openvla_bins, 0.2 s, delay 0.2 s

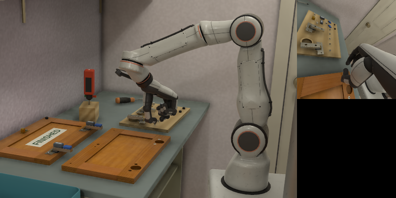R 40 94 1660, 2 97 24, 80 -16 58, 5, tips 24 48 155, 26 86 156, 9 61 105, -14 58 93, -30 56 84. Camera 1391, 3 -96 -26

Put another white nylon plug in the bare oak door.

127 118 165 123 111 127 9 128 128 128 128 128 128 128 128 128 128 128 128 128 128 128
